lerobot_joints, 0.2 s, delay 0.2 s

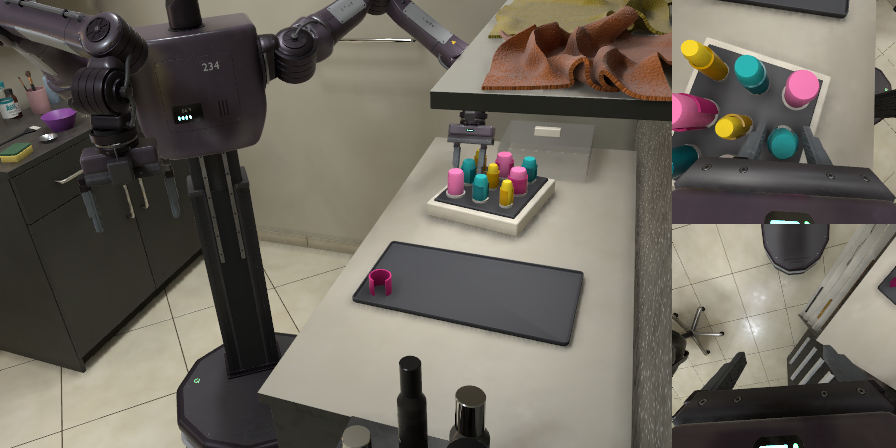R joints 135 17 -129 82 -75 45 146, 539 -133 328, 0 0 -100, 0 100 0, 110. L joints 56 128 -103 93 -37 39 -152, 141 628 82, 31 -24 -92, -60 -80 0, 50. Torso joints 768. Base. Camera 1476 4 780, -85 17 -49, 24 97 -9
{"right_j1.pos": 135.3, "right_j2.pos": 17.0, "right_j3.pos": -128.6, "right_j4.pos": 82.1, "right_j5.pos": -75.2, "right_j6.pos": 45.3, "right_j7.pos": 146.1, "right_grip.pos": 100, "left_j1.pos": 56.1, "left_j2.pos": 128.1, "left_j3.pos": -102.8, "left_j4.pos": 93.3, "left_j5.pos": -37.1, "left_j6.pos": 38.9, "left_j7.pos": -152.1, "left_grip.pos": 45, "t1.pos": 768.1, "forward.pos": 0.0, "left.pos": 0.0, "turn_left.pos": 0.0}

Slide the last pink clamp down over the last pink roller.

{"right_j1.pos": 135.4, "right_j2.pos": 17.1, "right_j3.pos": -128.6, "right_j4.pos": 82.2, "right_j5.pos": -75.2, "right_j6.pos": 45.3, "right_j7.pos": 146.0, "right_grip.pos": 100, "left_j1.pos": 51.3, "left_j2.pos": 133.7, "left_j3.pos": -94.1, "left_j4.pos": 97.2, "left_j5.pos": -41.3, "left_j6.pos": 42.2, "left_j7.pos": -151.0, "left_grip.pos": 45, "t1.pos": 768.2, "forward.pos": 0.0, "left.pos": 0.0, "turn_left.pos": 0.0}
